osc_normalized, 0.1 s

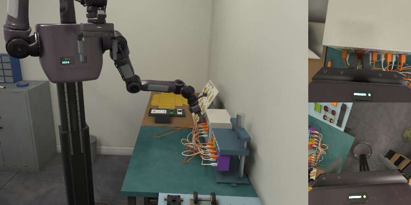R 441 34 592, 0 0 -100, 0 -100 0, 110. L 155 759 124, 25 41 -88, 86 -51 0, 13. Base. Camera 1366 -212 706, -85 44 -29, 45 89 0

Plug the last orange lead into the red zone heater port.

[-0.001, -0.007, 0.000, 0.000, 0.000, 0.000, -1.00, 0.011, 0.015, 0.001, 0.003, 0.003, -0.002, 1.00, 0.000, 0.000, 0.000]
